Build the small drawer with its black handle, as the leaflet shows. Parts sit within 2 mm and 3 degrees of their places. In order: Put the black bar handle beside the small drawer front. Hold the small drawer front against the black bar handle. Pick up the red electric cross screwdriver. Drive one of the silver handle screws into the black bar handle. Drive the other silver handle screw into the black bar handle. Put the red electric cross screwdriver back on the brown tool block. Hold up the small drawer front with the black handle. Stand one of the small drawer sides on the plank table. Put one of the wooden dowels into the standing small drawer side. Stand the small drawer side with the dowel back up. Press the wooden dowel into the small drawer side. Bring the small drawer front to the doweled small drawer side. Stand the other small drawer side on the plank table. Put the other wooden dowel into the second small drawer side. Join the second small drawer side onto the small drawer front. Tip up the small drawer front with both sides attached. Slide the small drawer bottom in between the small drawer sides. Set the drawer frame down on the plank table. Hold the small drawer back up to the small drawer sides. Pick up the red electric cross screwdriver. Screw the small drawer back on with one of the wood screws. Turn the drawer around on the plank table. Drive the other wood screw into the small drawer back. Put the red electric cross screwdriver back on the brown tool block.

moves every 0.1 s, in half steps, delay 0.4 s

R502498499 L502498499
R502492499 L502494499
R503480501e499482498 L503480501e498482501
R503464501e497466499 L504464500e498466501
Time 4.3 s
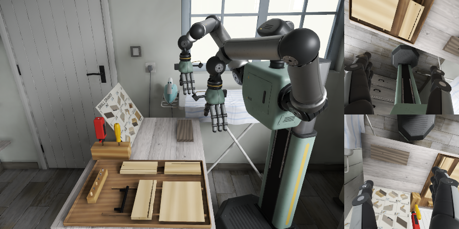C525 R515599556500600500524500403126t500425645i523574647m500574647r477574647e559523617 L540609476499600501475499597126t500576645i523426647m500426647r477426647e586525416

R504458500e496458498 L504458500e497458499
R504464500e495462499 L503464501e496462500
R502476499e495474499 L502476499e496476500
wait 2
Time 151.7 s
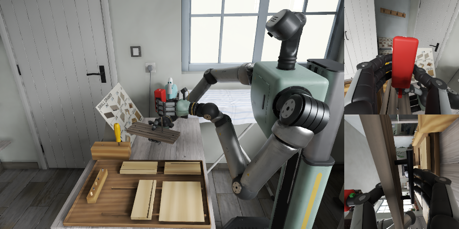C525 R473647514462500407498600501047t500468644i523532646m500533646r477534647e559599604 L484602505408499540540498592035t500528645i523475646m500475646r477475646e567657424

L503506498
hold
hold
hold
hold
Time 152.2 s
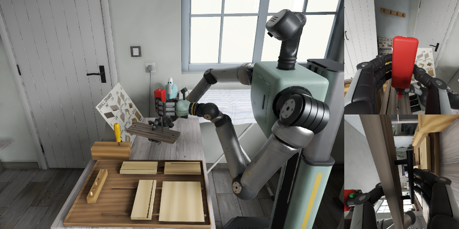C525 R473647514462500407498600501047t500468644i523532646m500533646r477534647e559599604 L484602505408499540540498592035t500528645i523475646m500475646r477475646e567657424

L502506496
hold
Rm500475493
hold
hold
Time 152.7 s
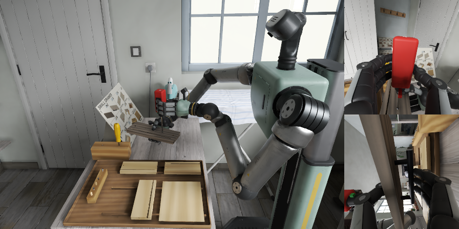C525 R473647514462500407498600501047t500468644i523532646m500533646r477534647e559599604 L484602505408499540540498592035t500528645i523475646m500475646r477475646e567657424

hold
hold
L502506499
hold
L503506498
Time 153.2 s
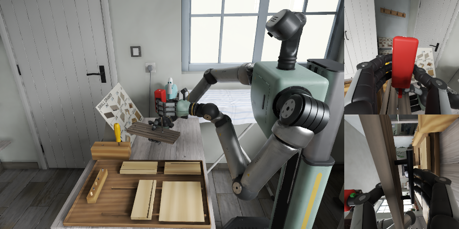C525 R473647514462500407498600501047t500468644i523532646m500533646r477534647e559599604 L484603504408499540540498592035t500528645i523475646m500475646r477475646e567657424

hold
hold
hold
hold
hold
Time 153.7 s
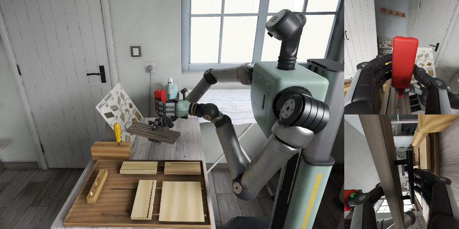C525 R473647514462500407498600501047t500468644i523532646m500533646r477534647e559599604 L484603505408499540540498592035t500528645i523475646m500475646r477475646e567657424

hold
hold
L502506499
hold
Ri500478495 L503506498
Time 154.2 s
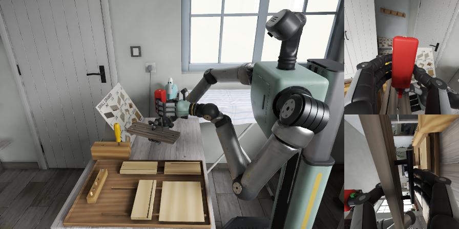C525 R473647514462500407498600501047t500468644i523532646m500533646r477534647e559599604 L484603505408499540540498592035t500528645i523475646m500475646r477475646e567657424

hold
hold
Rr500474492
hold
Lt500464484r500518495
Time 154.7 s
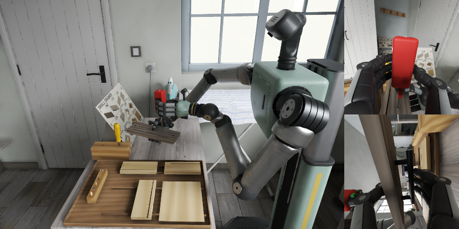C525 R473647514462500407498600501047t500468644i523532646m500533646r477534647e559599604 L484603505408499540540498592035t500528645i523475646m500475646r477475646e567657424

hold
Ri500477494 L502506496
hold
hold
L502506499
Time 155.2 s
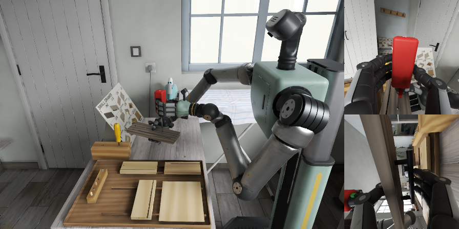C525 R473647514462500407498600501047t500468644i523532646m500533646r477534646e559599604 L484603505408499540540498592035t500528645i523475646m500475646r477475646e567657424

hold
Rt500532489
hold
hold
hold
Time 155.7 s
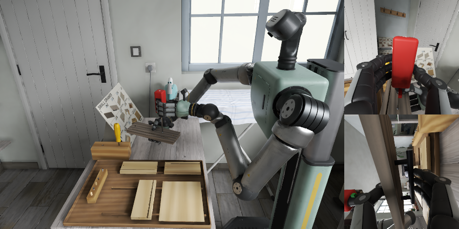C525 R473647514462500407498600501047t500468644i523532646m500533646r477534646e559599604 L484603505408499540540498592035t500528645i523475646m500475646r477475646e567657424

L503506498
hold
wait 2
L503508498
hold
hold
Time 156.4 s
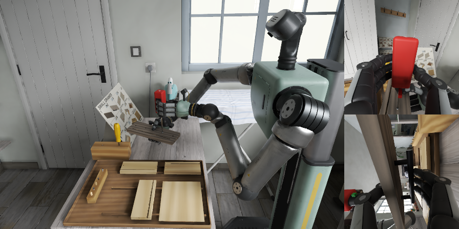C525 R473647514462500408498600501047t500468644i523532646m500533646r477534646e559599604 L484603504408499540540498592035t500528645i523476646m500475646r477475646e567657424

Rr500473493
hold
hold
Rr500472492
Ri500478495
hold
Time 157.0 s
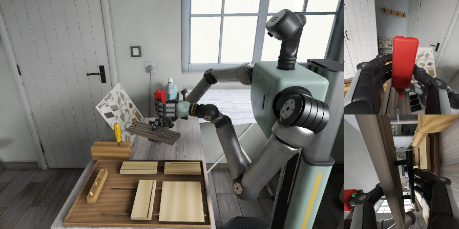C525 R473647514462500408498600501047t500468644i523532646m500533646r477535647e559599604 L484604504408499540540498592035t500528645i523476646m500475646r477475646e568657424

hold
L503508501
hold
hold
L503506498
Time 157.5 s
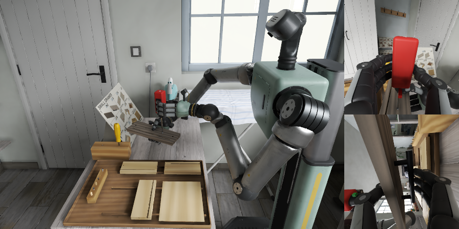C525 R473647514462500408498600501047t500468644i523532646m500533646r477535647e559599604 L484604504408499540540498592035t500528645i523476646m500475646r477475646e568657424

hold
hold
L503500498e491498493
L503492498e487496498
L503482498e488494507
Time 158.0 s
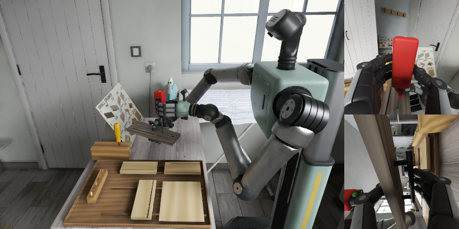C525 R473647514462500408498600501047t500468644i523532646m500533646r477535647e559599604 L484604504408499540540499592035t500528645i523476646m500475646r477475646e568657424

L504470500e488492514
Rr500474492 L504468500
Rt500534488m500476493r500475493 L502474496
Rr500476493 L502484496
L503490498
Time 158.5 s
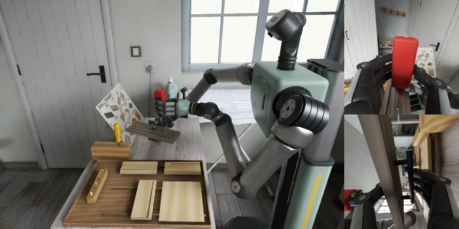C525 R473646513462499408499600500047t500467645i523531646m500532646r477533646e559598604 L484600505408500540540499592035t500528645i523475646m500475646r477475646e566656426

Rt500535487
hold
hold
hold
hold
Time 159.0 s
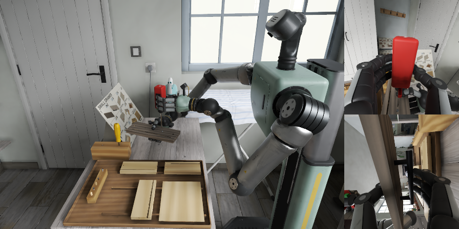C525 R473647513462500407500600500047t500467645i523531646m500532646r477533646e559598604 L484597505408500540540498592035t500528645i523475646m500475646r477475646e564655428

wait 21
L496482493
L487468489500498500500
L469464479500494500500
L451468469500492500500e462480495
L431482460500492500500e461482474
L419496451500490500500e468488466
L415502448500488500500e474488469
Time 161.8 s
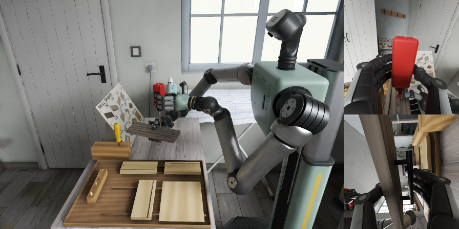C525 R473647513462500407500600500047t500467645i523531646m500532646r477533646e559598604 L481593503408500539539498592035t500528645i523475646m500475646r477475646e561653430

L416500450501488502500e477486474
Rr500476494 L415500451501488502500e476486479
L414502449500488500500e476484487
L416502450500488500500e476482491
L417508452500488500500e477482493
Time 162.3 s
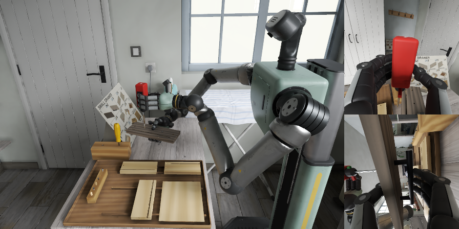C525 R473647513462500407500600500047t500467645i523531646m500532646r477533646e559598604 L459591491405500530530498595035t500528645i523475646m500475646r477475646e553649423

L424522455501490502500e484488493
L433538459501490502500e491494493
L441558463500490500500e498500497
L448572468500490500500e501502497
L455576471500492500500
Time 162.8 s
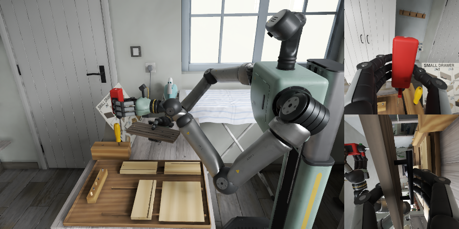C525 R473647513462500407500600500047t500467645i523531646m500532646r477533646e560598604 L435593478402500519519498598035t500528645i523475646m500475646r477475646e547645420

L458572474500492500500
L469562479500494500500
L482552485500496500500
L493538492
L501522497
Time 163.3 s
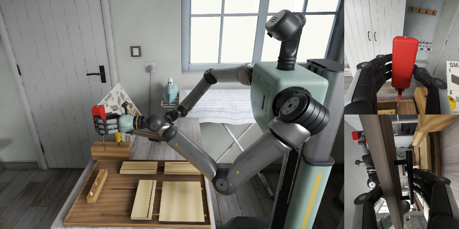C525 R473647514462500407500600500047t500467645i523531646m500532646r477533646e560598604 L419612469401500510510498599035t500528645i523475646m500475646r477475646e547645420

L503508498
hold
hold
hold
hold
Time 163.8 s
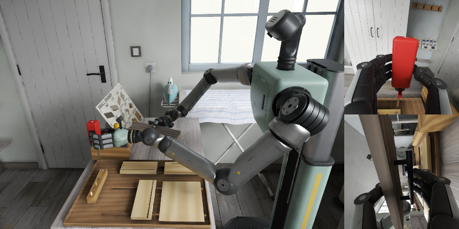C525 R473647513462500407500600500047t500467645i523531646m500532646r477533646e560598604 L415624467400501508508498600035t500528645i523475646m500475646r477475646e548647421

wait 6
Rm500477494
hold
hold
L507504496
L509512495e502500492
L508514493
L506512494
L505512497
L503508498
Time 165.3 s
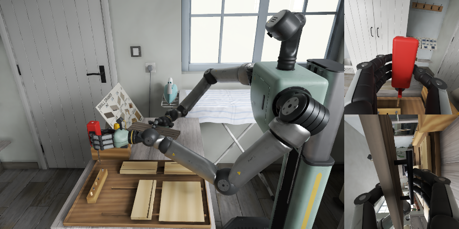C525 R473647514462500407500600500047t500467645i523531646m500532646r477533646e560598604 L415625467400501508508498600035t500528645i523475646m500475646r477475646e549647420

L503506498
L503508498
L502510496500500500500
L501512497
L501512497
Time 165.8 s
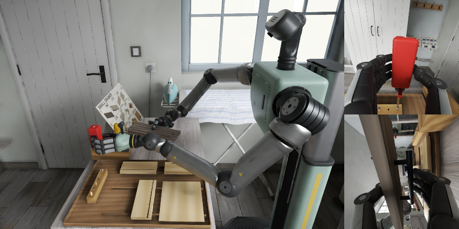C525 R473647513462500407500600500047t500467645i523531646m500532646r477533646e560598604 L416628466400500508508498600035t500528645i523475646m500475646r477475646e550648419

L503510498
hold
hold
L503510498
hold
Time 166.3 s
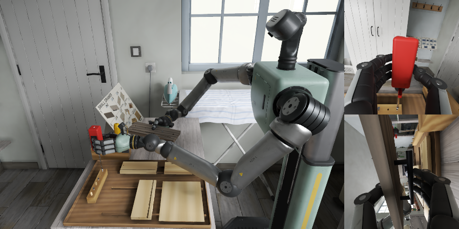C525 R473647513462500407500600500047t500467645i523531646m500532646r477533646e559599604 L416629466400500508508498600035t500528645i523475646m500475646r477475646e550648419

hold
hold
hold
hold
hold
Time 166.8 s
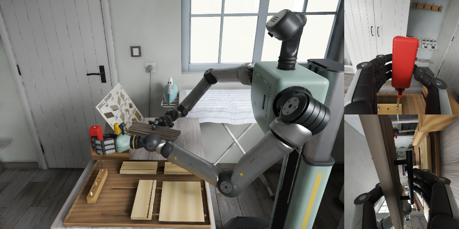C525 R473647513462500407500600500047t500467645i523531646m500532646r477533646e559599604 L416629466400499508508498600035t500528645i523475646m500475646r477475646e550648419

Ri500479494
hold
hold
L502506496
L502500496
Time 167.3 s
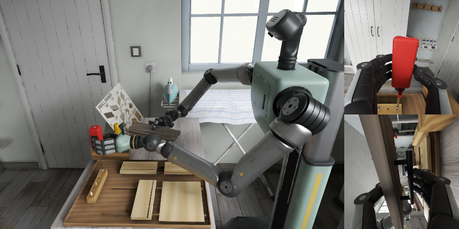C525 R473647513462500407500600500047t500467645i523531646m500532646r477533646e559599604 L416629466400499508508498600035t500528645i523475646m500475646r477475646e550648419

L501490497
L501478497
L503464498
L506456499
L504452500
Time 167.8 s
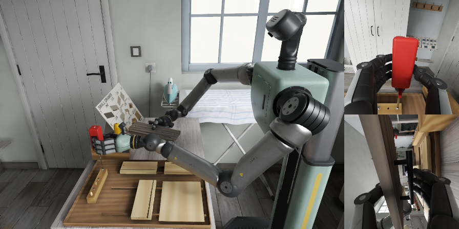C525 R473647513462500407500600500047t500467645i523531646m500532646r477533646e559599604 L416629466400500508508498600035t500528645i523475646m500475646r477475646e550648419

L505446501e481486500
L509434504e479484501
L514422508e479482508
Rt500535486 L520410514e477478516
L522400517e472472519
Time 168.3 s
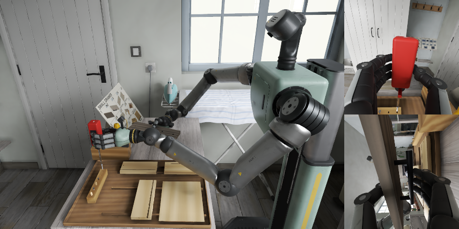C525 R473647513462500407500600500047t500467645i523531646m500532646r477533646e560598604 L416620466400501508508498600035t500528645i523475646m500475646r477475646e548646419

L523400519e468470521
L526406520e471470522
L536424529501504502500e482478520
L550446540501508502500e494490517
L564472552501512502500e507506515
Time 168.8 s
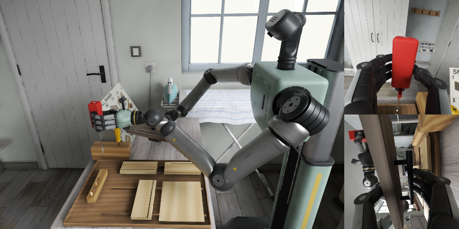C525 R473647514462500407500600500047t500467645i523531646m500532646r477533646e560598604 L420597470400500508508498600035t500528645i523475646m500475646r477475646e541640423

L572488562501516502500e518516515
L575496567501518502500e523518514
L577496566502518503500e521516515
L576498564502516503500t500464483m500520493e520516518
L574498565503516501500e520514521
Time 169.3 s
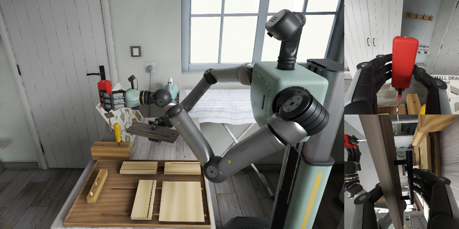C525 R473647513462500407500600500047t500467645i523531646m500532646r477533646e560598604 L433582482401499515515498599035t500528645i523475646m500475646r477475646e541639428

Rr500477494 L573496563503518501500e519512519
L572498562501518502500e518512517
L557508548501512502500e517512513
L541518534501508502500
L522528517500506500500
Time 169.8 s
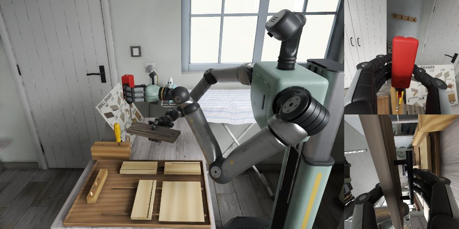C525 R473647513462500407500600500047t500467645i523531646m500532646r477533646e560598604 L453582502405498531532497595035t500528645i523475646m500475646r477475646e546643432

L508534505
L501530497
L503520498
L503508498
hold
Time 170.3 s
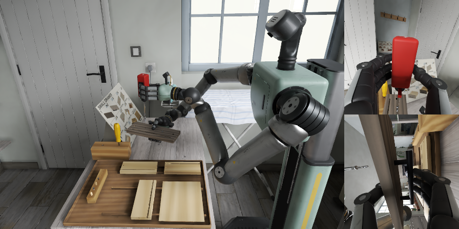C525 R473647514462500407500600500047t500467645i523531646m500532646r477533646e560599604 L464588512408497540540497592035t500528644i523475646m500475646r477474646e552647433

hold
hold
hold
hold
hold
hold
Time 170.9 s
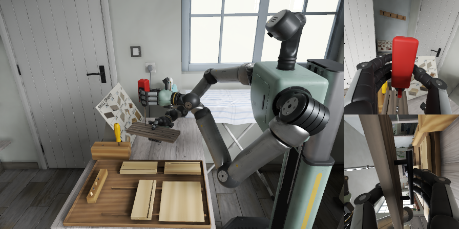C525 R473647514462500407500600500047t500467645i523531646m500532646r477533646e560599604 L464592512409497540540497591035t500528644i523475646m500475646r477474646e553649432

hold
hold
hold
hold
hold
L503498498
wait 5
L499500498
L496502498
hold
hold
hold
hold
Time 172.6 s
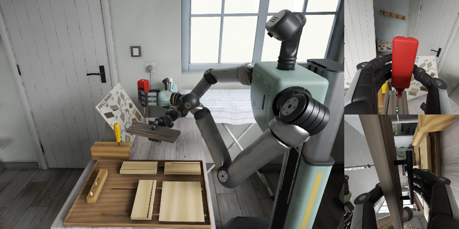C525 R473647514462500407500600500047t500467645i523531646m500532646r477533646e560599604 L463593512408497540540497591035t500528644i523475646m500475646r477474646e553649431

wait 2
L503502498
L503506498
L503506498
L503504498
L502502499
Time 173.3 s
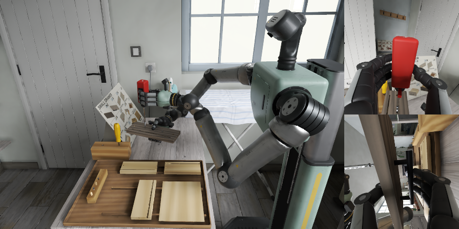C525 R473647514462500407500600500047t500467645i523531646m500532646r477533646e560599604 L463593512409497540540497591035t500528644i523475646m500475646r477474646e553649431

L502502499
L503504498
L503504498e499498494
Le497498495
L502496496
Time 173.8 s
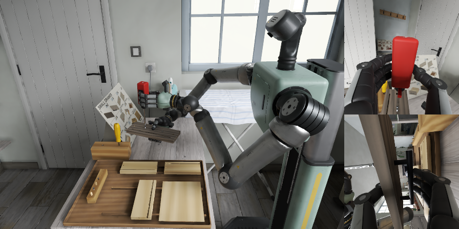C525 R473647513462500407500600500047t500467645i523531646m500532646r477533646e560599604 L463595513409497540540497591035t500528644i523475646m500475646r477474646e555650431

hold
hold
hold
hold
hold
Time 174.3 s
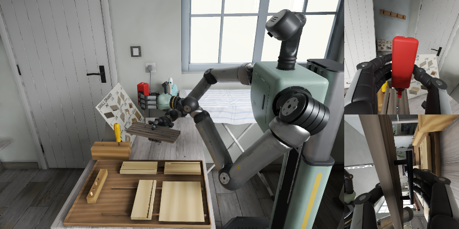C525 R473647513462500407500600500047t500467645i523531646m500532646r477533646e559598604 L463597513409497540540497591035t500528644i523475646m500475646r477474646e555650430

Rr500477495
hold
hold
hold
hold
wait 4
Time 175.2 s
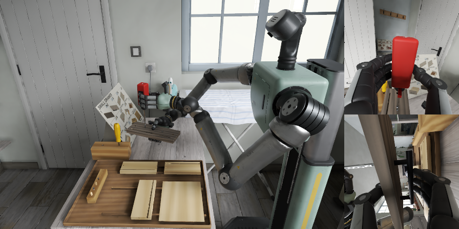C525 R473647514462500407500600500047t500467645i523531646m500532646r477533647e559598604 L463597513409497540540497591035t500528644i523475646m500475646r477474646e555650430

hold
hold
hold
hold
Lr500520494
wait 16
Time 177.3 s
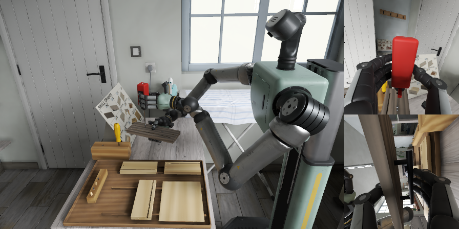C525 R473647513462500407500600500047t500467645i523531646m500532646r477533647e559598604 L463597513409497540540497591035t500528644i523475646m500475646r477475646e555650430

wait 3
L503498498
L503502498
L503508498
L503510498
L503510498
L501510497
Rr500476494 L501510497
L503510498
L503510498
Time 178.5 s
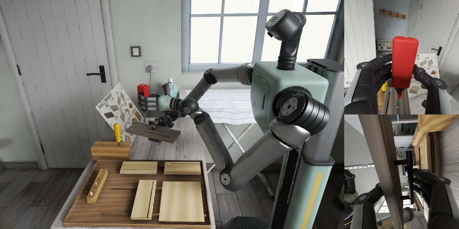C525 R473647513462500407500600500047t500467645i523531646m500532646r477533647e559598604 L463599513409497540540497591035t500528644i523475646m500475646r477475646e556651429

L503508498
Ri500477494
hold
hold
Ri500476494
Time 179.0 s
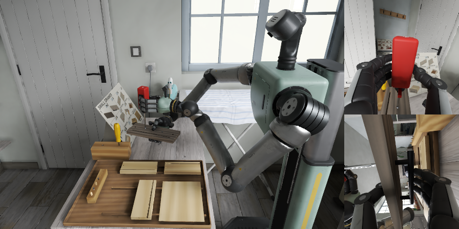C525 R473648514462500407501600500047t500468645i523533646m500533646r477533647e560599604 L463601513409496540540497591035t500528644i523475646m500475646r477475646e557651429

L501506497
Rt500533487m500475493
hold
hold
hold
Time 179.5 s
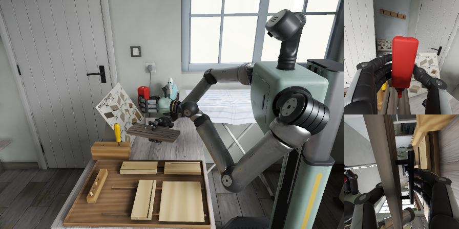C525 R473647514462500407501600500047t500468644i523533646m500533646r477533647e559599604 L463601513409496540540496591035t500528644i523475646m500475646r477475646e557651429

L503506498
hold
hold
L502506496
hold
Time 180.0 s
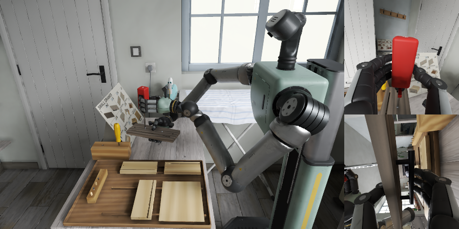C525 R473647513462500407501600499047t500468644i523533647m500533646r477533647e559599604 L463601513409496540540496591035t500528644i523475646m500475646r477475646e557651429

hold
Ri500475493
L503508498
hold
hold
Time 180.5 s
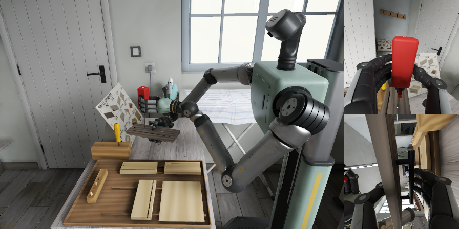C525 R473647513462500407501600499047t500468644i523533647m500533646r477533647e559599604 L463602513409496540540496591035t500528644i523475646m500475646r477475646e557651429

hold
hold
hold
hold
L501508497
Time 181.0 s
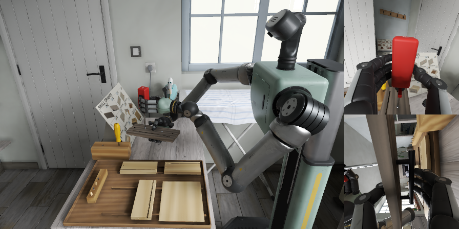C525 R473647514462500407501600499047t500468644i523534647m500533646r477533647e560599604 L463602513409496540540496591035t500528644i523475646m500475646r477475646e557652429

hold
hold
hold
hold
L503508498
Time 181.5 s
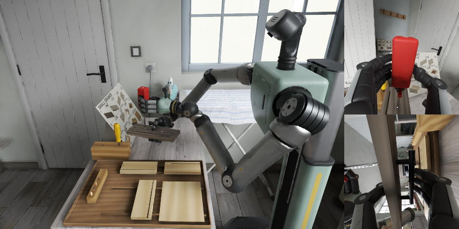C525 R473647514462500407501600499047t500469644i523534647m500533646r477533647e560599604 L463602513409496540540496591035t500528644i523475646m500475646r477475646e557652428

hold
Rt500532488
hold
hold
Rr500476493
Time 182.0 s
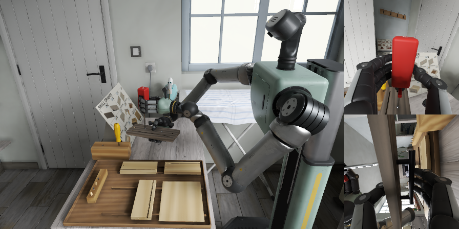C525 R473647513462500407501600499047t500469644i523534647m500534646r477533647e559599604 L463602513409496540540496591035t500528644i523475646m500475646r477475646e557652428

hold
L502508496
hold
hold
Ri500474493
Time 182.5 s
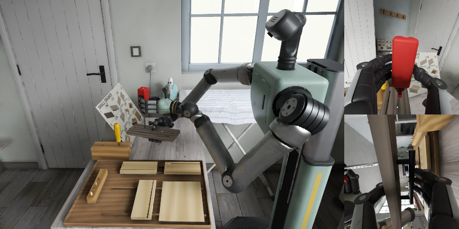C525 R473647513462500407501600499047t500469644i523534647m500533646r477533647e559599604 L463602513409496540540496591035t500528644i523475646m500475646r477475646e557652428

L502508499
hold
L503508498
hold
hold
